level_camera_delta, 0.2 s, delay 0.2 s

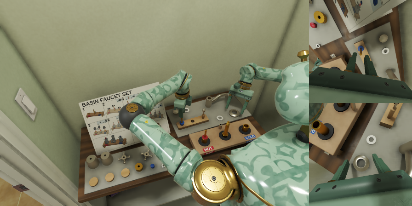R 358 776 701, -31 85 -42, -80 0 60, 70. L 66 709 638, 0 100 0, 36 0 93, 24. Base. Camera 1675, -7 70 71, 99 10 0

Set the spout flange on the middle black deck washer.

R503507500 B500500500
